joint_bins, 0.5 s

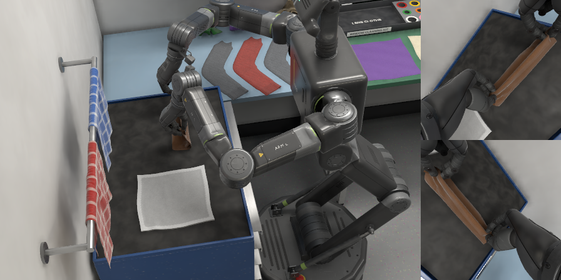R joints 88 45 -70 105 77 -93 42, 468 -178 1031, -29 -8 -95, 92 25 -30, 0, tips 16 44 123, 23 55 125, 5 54 124, -10 43 56, -22 42 51. L joints 84 18 -65 94 67 -101 53, 473 21 1030, -30 8 -95, -92 25 31, 0, tips 16 -43 122, 24 -55 125, 6 -53 124, -10 -43 56, -22 -41 51. Torso joints 295. Base. Camera 474 1300 2286, -5 -70 -72, -99 13 -6

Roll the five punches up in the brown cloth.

129 110 123 89 134 120 109 0 128 128 128 128 128 128 128 128 128 128 128 128 128 128 128 131 115 125 86 134 127 106 0 128 128 128 128 128 128 128 128 128 128 128 128 128 128 128 128 128 128 128
